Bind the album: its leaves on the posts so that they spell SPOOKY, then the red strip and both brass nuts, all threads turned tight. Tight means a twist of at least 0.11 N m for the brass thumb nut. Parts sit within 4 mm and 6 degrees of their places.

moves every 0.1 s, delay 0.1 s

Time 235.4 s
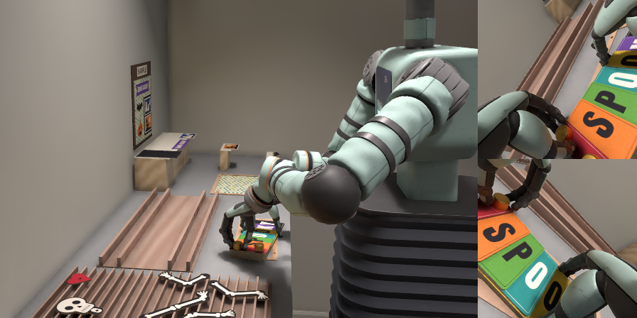C515 R519627554498600500403498524080t513493604i517586605m503586605e574599615 L504622522500600500585500448020t512475604i520439606m505445605e538563438

L500498501500520500500t501495499i500504499
L500498501500525500500t500498500i500501500
L500498501500525500500t500497500i500501500m500502500e489475498
L500498500500523500500t499496499
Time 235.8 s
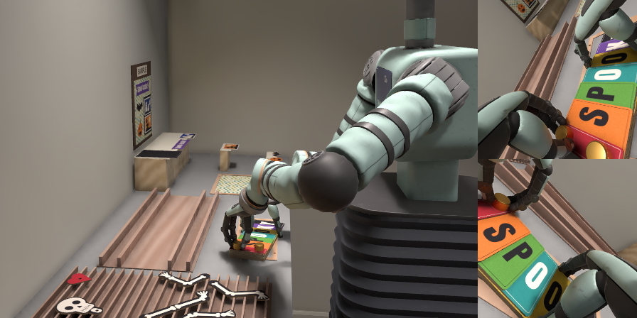C515 R519627554498600500403498524080t513493604i517586605m503586605e574599615 L504622522500600499564499424016t514474604i520443605m505446605e535554437

L501498501500521500500t499494498i500502499m500503499
L501499502500520500500t499493498m500504499
Rt502517503i501486503m499497500 L501499501500521500500
L501498501500522500500
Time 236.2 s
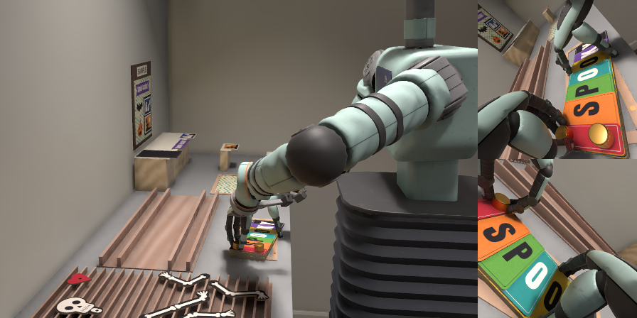C515 R519627554498600500403498524080t513493604i517586605m503586605e574599615 L504622522500600499540500409015t514473604i520445604m505447605e531547438

L501498501499523499500
L500498501499524500500
L501498501500525500500
L502498502500527500500
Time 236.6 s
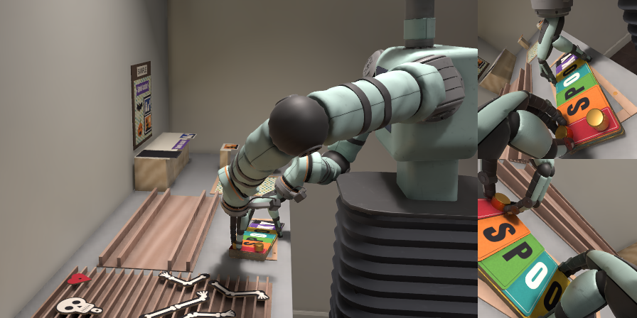C515 R519627554498600500403498524080t513493604i518586605m503586605e574599615 L503622522500600499507499400014t514473604i520445604m505447605e525538443

L502499502500528500500
L502498501500529500500t497495499m501503499
L502498501500534500500t497494498
L502499501499540500500
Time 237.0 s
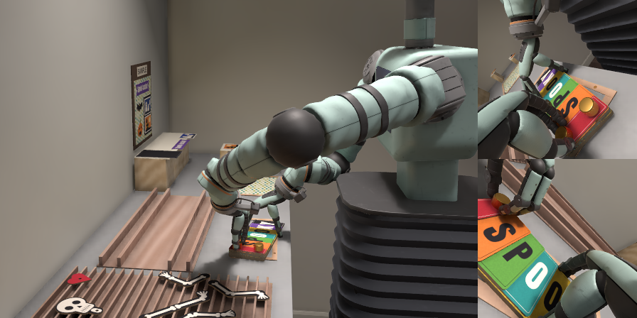C515 R519627554498600500403498524080t513493604i518586605m503586605e574599615 L503622522500600500466500406015t514474604i520445604m505447605e525544446

L501499501499545500500
L501499501499549500500e485504540
L502499502499550500500
L502499502499550500500
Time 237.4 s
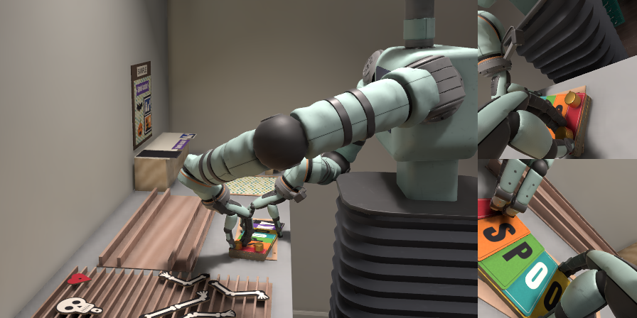C515 R519627554498600500403498524080t513493604i518586605m503586605e574599615 L503622523500600500410500455015t514474604i520445604m506447605e518548464

L502499501499550500500
L502499500499550501500e494497537
L502499500499550501500i500501500m500501499
L502499499499548501500t500495499
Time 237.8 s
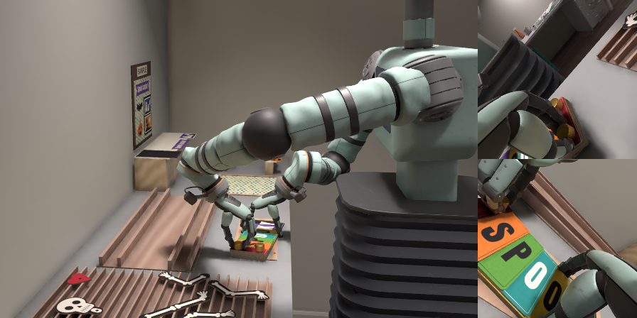C515 R519627554498600500403498524080t513493604i519586605m503586605e574599615 L503622523500600501402500520014t512473604i520444604m506449605e516547476

L501499498499541501500t501497499
L501499499499534500500
L501499499499525500500
L501499499500516501500m500500501
